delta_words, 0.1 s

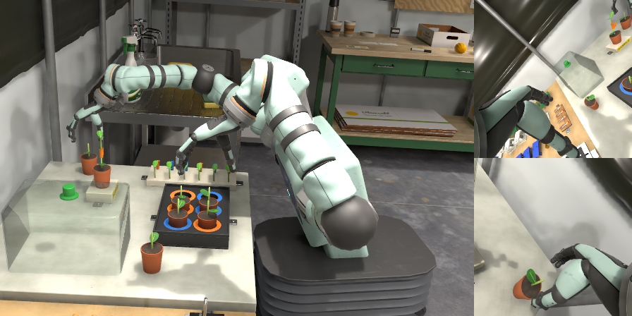R -399 591 1446, 0 100 0, -98 0 -19, 63, tips 13 1 105, 18 77 106, 4 77 105. L -28 427 931, 0 100 0, 99 0 12, 81, tips 13 10 103, 18 -89 104, 3 -90 105. Base. Camera 704, 3 40 92, 100 -7 0

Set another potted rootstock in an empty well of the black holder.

R down 12 away 1 open 1t500500500i500500500m500500500 L right 0 B500500500
